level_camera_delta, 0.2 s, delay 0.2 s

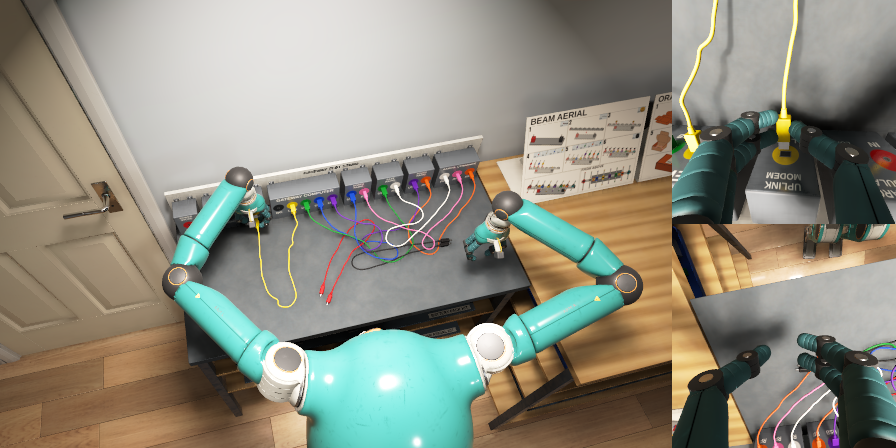R 430 1241 677, -1 100 -1, -99 -1 -11, 27, tips 0 -22 145, 12 22 147, -12 22 147. L -215 1304 810, 7 99 7, -98 8 -18, 9, tips 0 13 145, 12 -14 146, -12 -13 146. Base. Camera 1384, 2 85 53, 100 -2 0

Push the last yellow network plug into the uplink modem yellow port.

R500500500500500500501t500500500i500500500m500501500 L497507508501500501491t500482492i500516493m500514494 B500500500
